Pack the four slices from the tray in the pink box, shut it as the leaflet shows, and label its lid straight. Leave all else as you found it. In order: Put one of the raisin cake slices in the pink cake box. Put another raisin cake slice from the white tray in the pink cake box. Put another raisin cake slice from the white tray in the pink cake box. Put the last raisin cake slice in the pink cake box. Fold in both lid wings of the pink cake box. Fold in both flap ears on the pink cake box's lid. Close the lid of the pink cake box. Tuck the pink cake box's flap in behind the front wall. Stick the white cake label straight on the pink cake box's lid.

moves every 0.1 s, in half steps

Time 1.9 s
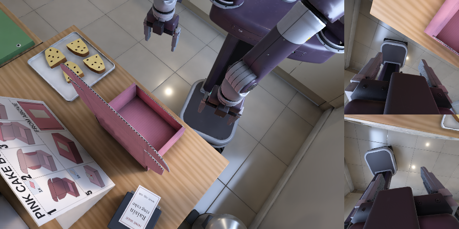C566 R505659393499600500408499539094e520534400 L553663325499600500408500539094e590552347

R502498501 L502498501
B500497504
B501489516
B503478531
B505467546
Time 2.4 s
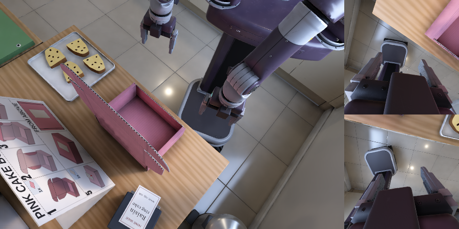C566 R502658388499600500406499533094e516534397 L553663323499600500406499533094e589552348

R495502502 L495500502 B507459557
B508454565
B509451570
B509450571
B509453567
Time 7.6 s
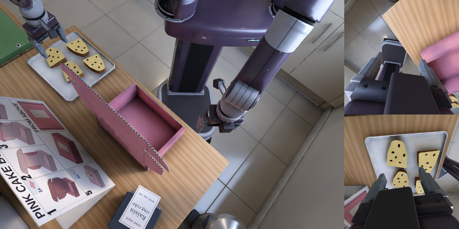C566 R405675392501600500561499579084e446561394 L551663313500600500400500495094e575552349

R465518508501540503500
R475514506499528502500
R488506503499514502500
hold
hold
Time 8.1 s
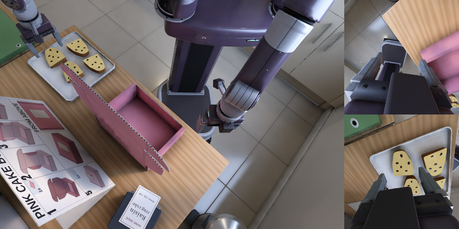C566 R399678393500600500577500564084e443567395 L551663313500600500400500495094e575552349

hold
R504518502500500500500
R505540502
R505550502
R502548501
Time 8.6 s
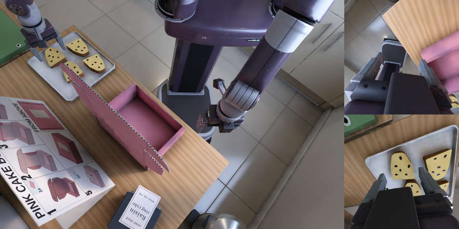C566 R400685394501600500577500564084e441572395 L551663313500600500400500495094e575552349

R504546502
R504540502
R502522501
hold
hold
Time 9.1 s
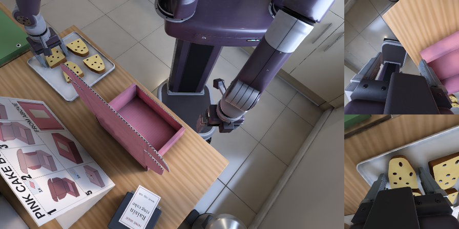C566 R400694394500600500577500564084e440579395 L551663313500600500400500495094e575552349

R502498501500502500495
hold
R504498502500500500495
R504498502500500500495
R502498501500500500495
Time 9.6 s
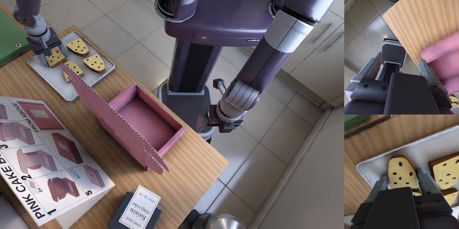C566 R400694394500600500577500563074e440579395 L551663313500600500400500495094e575552349

R502498501500500500495
R502498501499500502495
R502498501499500502495
R502498501500500500495
hold
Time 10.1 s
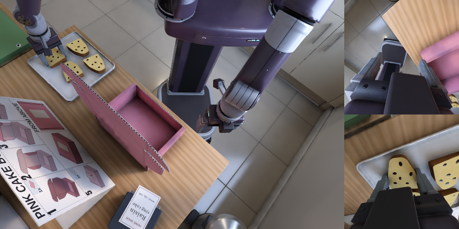C566 R400694393500600500577500563066e440579395 L551663313500600500400500495094e575552349

R502498501500500500495
R502490501500500500504
R502476501
R501456503
R502442501
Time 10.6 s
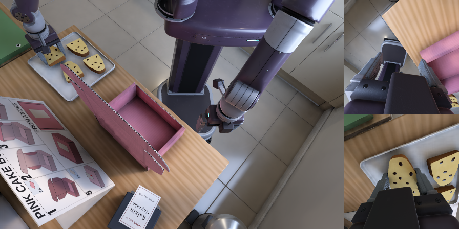C566 R400689394500600500577500563066e441575395 L551663313500600500400500495094e575552349

R502438501 L504498502
R502444501
R502466501
R502488501
hold
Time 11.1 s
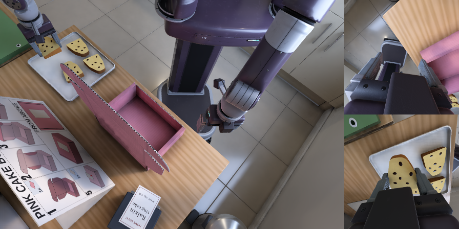C566 R400678393500600500577500563066e443566395 L551663313500600500400500495094e575552349

hold
R522492486500490500500
R543488469500480500500
R562486451500472500500
R574484439500464500500
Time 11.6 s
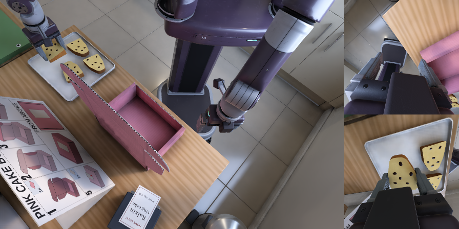C566 R407677387500600500568500573066e447561391 L551663313500600500400500495094e575552349

R581482433498460499500
R583482432499460497500
R583484432499460497500
R585484433498458499500
R585482433498458499500
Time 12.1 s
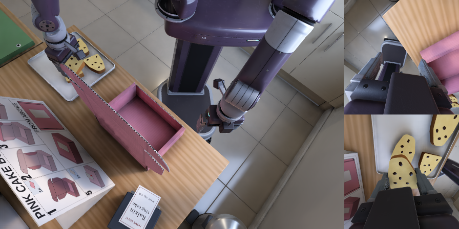C566 R429673368499600500537500593066e457552378 L551663313500600500400500495094e575552349

R586482431499458497500
R586484431499458497500
R584484431498458499500
R583484432498458499500
R585486433499458497500
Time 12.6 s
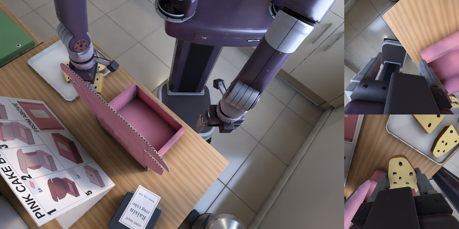C566 R449669351499600500502500600066e471546364 L551663313500600500400500495094e575552349

R586490431499458497500
R583492428499458497500
R581496427499458497500
R580496424498458499500
R579498424498458499500
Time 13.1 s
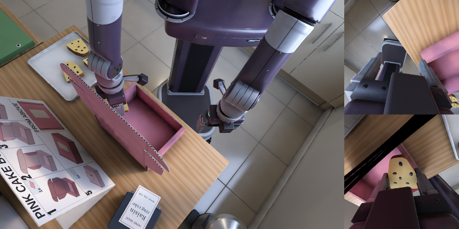C566 R473668330499600500460499592066e487545351 L551663313500600500400500495094e575552349

R578498421499456497500
R573498421499458497500
R567500425499462497500
R555500437498468499500
R541498453496476498500
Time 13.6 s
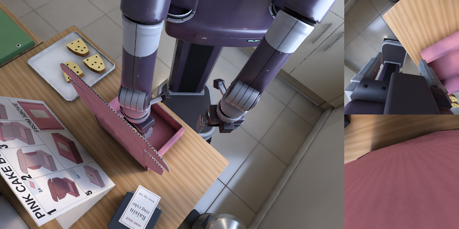C566 R491668310499600501430499572066e500548340 L551663313500600500400500495094e575552349

R522498475498486499500
R508498493
hold
hold
R504518502
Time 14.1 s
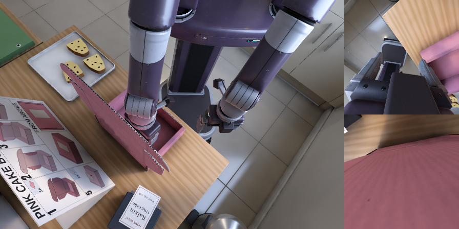C566 R494668306500600500426500567066e502549339 L551663313500600500400500495094e575552349

R504544500
R504566500
R504578502498500499500
R503572503
R501560503
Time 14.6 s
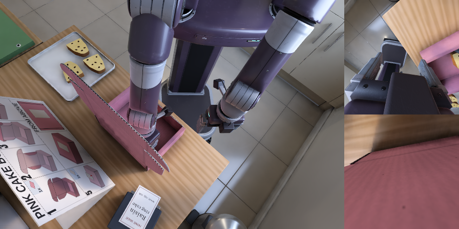C566 R494685306501600500426500567066e500563332 L551663312500600500400500495094e575552349

R501548503
R501538503499500502514
R501520503499500502513
hold
hold
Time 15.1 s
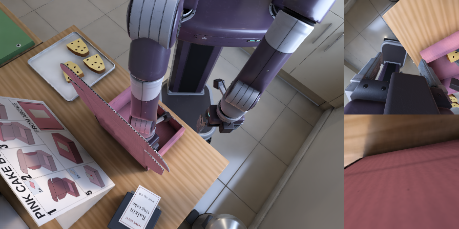C566 R494694306500600500426500567079e500571329 L551663313500600500400500495094e575552349

hold
hold
R502476501
R502450501
R503424503
R501410507
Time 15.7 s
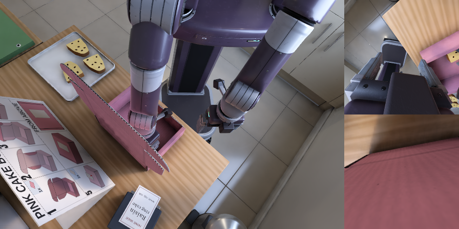C566 R494684306500600500426500567079e501562332 L551663313500600500400500495094e575552349

R492410523
R482424545501502498511
R470452570
R461480590503502499500
R454494596502502501500
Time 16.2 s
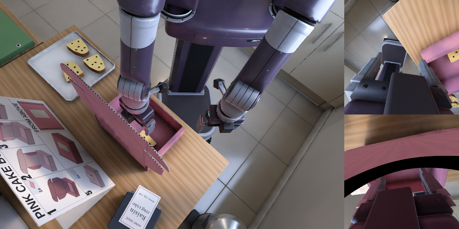C566 R489669317500600499426501568090e497546345 L551663313500600500400500495094e575552349

R451498594502502501500e454484534 Le502500501
R448496591502504501500
R442496588
R440498589502502501500
R441500587502504501500
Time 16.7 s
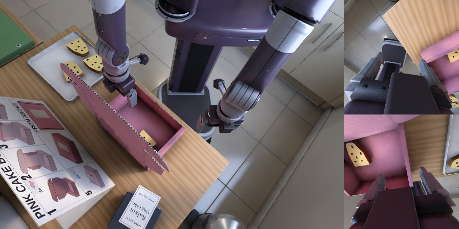C566 R475668341500600499428501570090e483543357 L551663313500600500400500495094e575552349

R441504587
R441506587502502501500
R442512588500502500500
R443516586500504500500
R445520587
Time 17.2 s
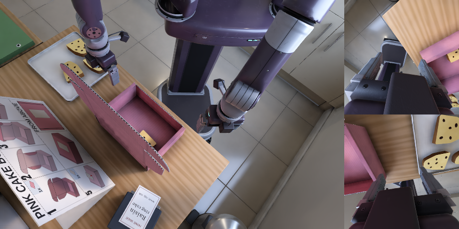C566 R458670364501600499430501571090e468545373 L551663313500600500400500495094e575552349

R447524588501504503500
R450526585
R453526580502502501500
R461520566502502501500
R473514549
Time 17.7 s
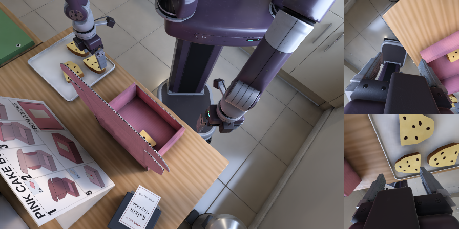C566 R444677385501600499432501573090e457551389 L551663313500600500400500495094e575552349

R486506526
R498502510
hold
hold
R501518503
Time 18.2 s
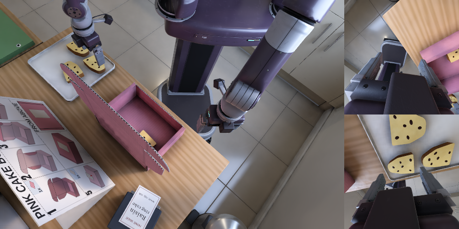C566 R441678390500600500432500573090e456553391 L551663313500600500400500495094e575552349

R499538502
R500546500
R502546501
R504544502
R502538501e494540499 Le498500499
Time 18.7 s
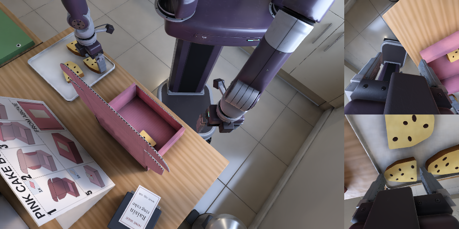C566 R441690390501600500432500573090e450564391 L551663313500600500400500495094e575552349

R502520501
R502504501
hold
R502498501500500500495
hold
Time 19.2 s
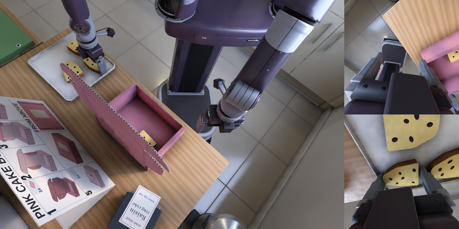C566 R441693389501600500432500573086e451567390 L551663313500600500400500495094e575552349

R502498501499500502495
hold
R501498503500500500495
hold
R502496501500500500495
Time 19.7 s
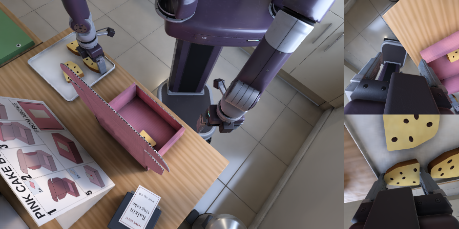C566 R441693390500600500432500573082e451566391 L551663313500600500400500495094e575552349

R502488501500500500504
R502478501
R502458501
R502442501
R502438501
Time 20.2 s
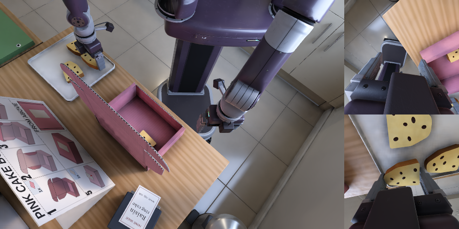C566 R441685389500600500432500573082e454559391 L551663313500600500400500495094e575552349

R502446501
R501466503
hold
hold
hold
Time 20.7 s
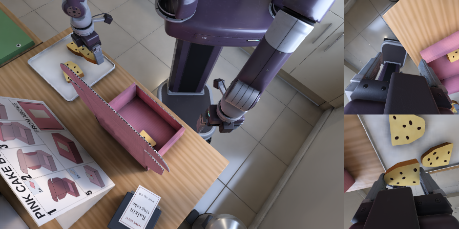C566 R441678390500600500432500573082e457552391 L551663313500600500400500495094e575552349

R516492485
R532486468
R548482452500498500500
R560478441
R565474435498496499500
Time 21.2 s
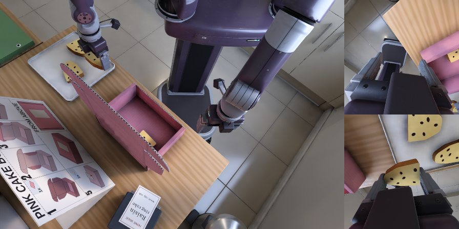C566 R450674380500600500432500573082e463548383 L551663313500600500400500495094e575552349

R568474432
R569476430500498500500
R567476429500496500500
R565478429
R566480427
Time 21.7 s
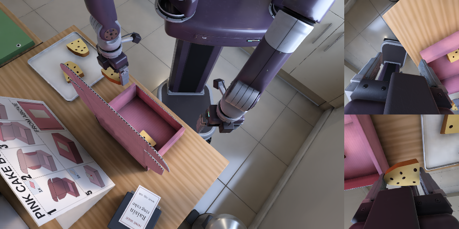C566 R469669361500600500429500571082e475542365 L551663313500600500400500495094e575552349

R566484427500498500500
R567486425498496499500e566492451
R567488425499496497500e571498460
R568490423499496497500e567498458 Le500500500
R567492425e567500463
